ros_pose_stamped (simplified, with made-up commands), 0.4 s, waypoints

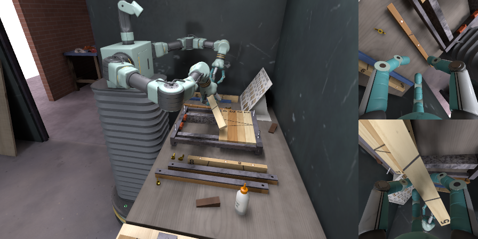R 501 1 220, 29 51 -81, -79 61 10, 32, tips 0 -21 143, 33 17 147, -15 2 142. L 478 340 224, -19 -32 -93, -19 -92 35, 43, tips 0 30 147, 25 -15 147, -26 -15 146. Base. Camera 555 -1047 663, -21 85 -48, 97 23 -3
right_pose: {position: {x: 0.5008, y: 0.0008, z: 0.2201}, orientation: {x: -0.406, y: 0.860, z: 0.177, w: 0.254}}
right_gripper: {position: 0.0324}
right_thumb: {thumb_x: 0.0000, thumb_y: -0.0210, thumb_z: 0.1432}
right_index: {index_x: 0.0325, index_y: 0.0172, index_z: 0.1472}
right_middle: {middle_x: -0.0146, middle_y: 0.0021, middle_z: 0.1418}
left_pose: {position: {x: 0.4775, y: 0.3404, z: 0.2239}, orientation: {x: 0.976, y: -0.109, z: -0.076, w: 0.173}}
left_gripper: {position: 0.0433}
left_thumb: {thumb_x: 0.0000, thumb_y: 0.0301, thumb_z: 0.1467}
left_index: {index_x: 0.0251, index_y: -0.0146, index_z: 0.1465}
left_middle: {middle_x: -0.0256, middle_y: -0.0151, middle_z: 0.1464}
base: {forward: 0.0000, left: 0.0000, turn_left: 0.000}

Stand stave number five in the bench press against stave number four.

right_pose: {position: {x: 0.5122, y: 0.0019, z: 0.1712}, orientation: {x: -0.314, y: 0.942, z: 0.091, w: 0.076}}
right_gripper: {position: 0.0175}
right_thumb: {thumb_x: 0.0000, thumb_y: -0.0137, thumb_z: 0.1402}
right_index: {index_x: 0.0061, index_y: 0.0006, index_z: 0.1352}
right_middle: {middle_x: 0.0002, middle_y: 0.0069, middle_z: 0.1368}
left_pose: {position: {x: 0.4811, y: 0.4478, z: 0.1698}, orientation: {x: 0.992, y: -0.075, z: -0.042, w: 0.093}}
left_gripper: {position: 0.0430}
left_thumb: {thumb_x: 0.0000, thumb_y: 0.0300, thumb_z: 0.1466}
left_index: {index_x: 0.0246, index_y: -0.0144, index_z: 0.1467}
left_middle: {middle_x: -0.0252, middle_y: -0.0152, middle_z: 0.1465}
